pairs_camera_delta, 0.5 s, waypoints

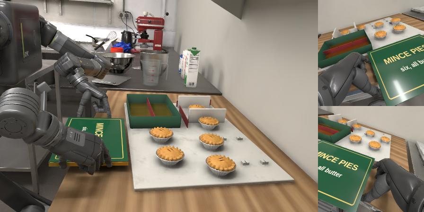R -176 142 600, -12 72 69, 99 0 17, 66, tips 13 -9 123, 15 99 125, 6 44 74, -10 41 65, -22 39 59. L -226 44 875, 1 100 -10, -98 -1 -19, 66, tips 15 11 123, 15 -96 126, 6 -44 75, -10 -40 66, -22 -39 60. Base. Camera 375, 7 -94 -33

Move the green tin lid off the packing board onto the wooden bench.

R: position x=-4 y=+23 z=+9 rotation rx=+0.3 ry=-0.4 rz=+0.1 grip=-5 thumb thumb_x=+6 thumb_y=+1 thumb_z=+1 index index_x=+4 index_y=-6 index_z=+1 ring ring_x=+0 ring_y=+0 ring_z=+0 little little_x=+0 little_y=+0 little_z=-1 | L: position x=-3 y=+23 z=+8 rotation rx=-0.4 ry=+0.1 rz=-0.1 grip=-4 thumb thumb_x=+8 thumb_y=-3 thumb_z=+0 index index_x=+3 index_y=+2 index_z=+0 middle middle_x=+0 middle_y=+0 middle_z=+0 ring ring_x=+0 ring_y=+0 ring_z=+0 little little_x=+0 little_y=+0 little_z=+0 | base forward=+0 left=+0 turn_left=+0.0
